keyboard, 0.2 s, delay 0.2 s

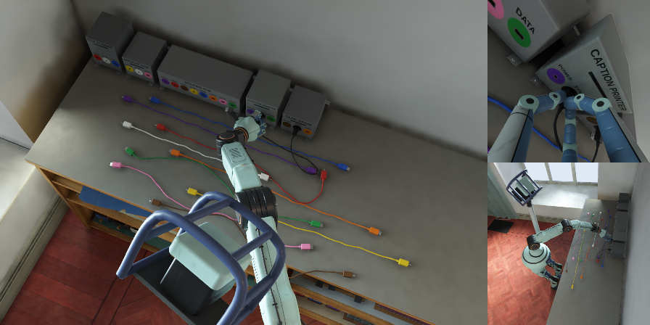R 56 1635 962, 41 54 74, 89 -41 -20, 5, tips 0 -13 146, -1 1 138, -13 11 147. Base. Camera 2512, 0 90 43, 100 0 0

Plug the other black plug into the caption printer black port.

> r2 s2 z12 thumb 0 -5 0 index 6 4 3 middle -4 2 0
